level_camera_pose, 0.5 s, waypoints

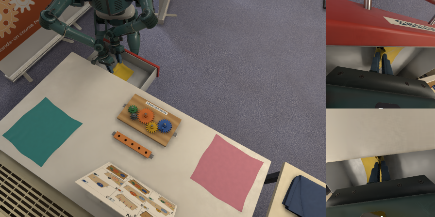R -296 1232 866, 24 93 -28, -81 35 47, 6. L -245 1231 955, 14 90 -42, 82 -34 -47, 8. Base. Camera 1955, 5 90 43, 100 -6 0
R426808467524593472419535547006 L439808489514590458582466453008 B500500500

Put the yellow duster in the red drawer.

R425808467525592471419536547005 L438808489514590458582466453004
